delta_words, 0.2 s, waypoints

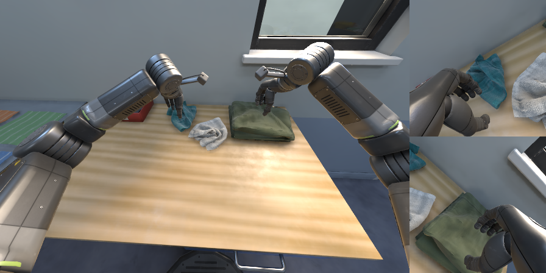R 224 302 459, 0 100 4, -7 -4 100, 52, tips 15 13 124, 21 80 125, 4 81 125, -12 81 122, -28 83 109. L -104 327 467, 0 100 3, 15 3 -99, 41, tips 15 -20 124, 21 -75 125, 4 -77 125, -13 -77 122, -28 -78 109. Base. Head 1 36. Camera 1270, 0 71 70, 100 0 0

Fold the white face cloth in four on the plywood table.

R right 0 open 1t500500500i500500500m500500500r500500500 L right 10 down 14 away 1 ccw 10 open 2t500503500i500499500m500501500r500500500l500500500 B500500500
